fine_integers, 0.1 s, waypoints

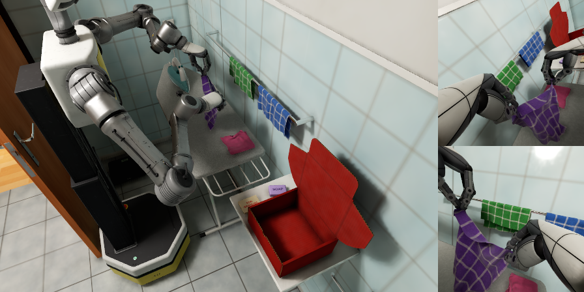R 535 -103 244, 31 48 -82, 93 2 36, 0, tips 18 48 132, 26 61 135, 6 59 134, -11 55 131. L 543 59 332, 15 -8 -99, -84 52 -17, 0, tips 19 -51 132, 26 -61 136, 6 -56 133, -11 -55 131. Base. Camera 183 -1079 999, 24 67 -70, 92 -39 -6
53539,-10272,24404,-19361,-21737,-8971,0,1830,4812,13235,2555,6068,13519,603,5886,13407,-1114,5544,13149,54327,5941,33161,-14857,26584,-2222,0,1887,-5123,13169,2622,-6080,13578,568,-5620,13262,-1111,-5533,13096,0,0,0

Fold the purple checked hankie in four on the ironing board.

53164,-10053,25656,-18499,-23486,-7581,0,1924,6212,12615,2336,4943,13099,661,5556,13282,-1115,5541,13151,53895,7090,32451,-13975,27171,-2367,0,1964,-6284,12569,2306,-4804,13084,569,-5590,13294,-1112,-5527,13098,-2,59,1
